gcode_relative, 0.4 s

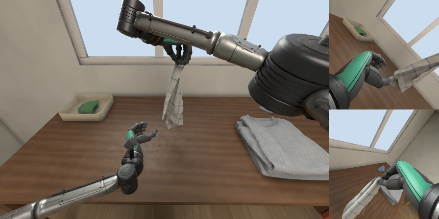R 618 -51 1227, 34 -29 -90, 47 -77 43, 0, tips 16 40 126, 21 51 126, 3 46 125, -13 47 122, -28 49 109. L 526 63 978, 78 -60 -17, -61 -79 -1, 43, tips 15 -18 124, 21 -76 126, 4 -76 125, -13 -77 121, -28 -79 109. Base. Head 0 32. Camera 122 0 1368, 81 0 -59, 0 -100 0

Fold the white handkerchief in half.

T2 G91 G1 X14.9 Y-25.7 Z-2.6 A0.0 B0.0 C0.0 S43.1
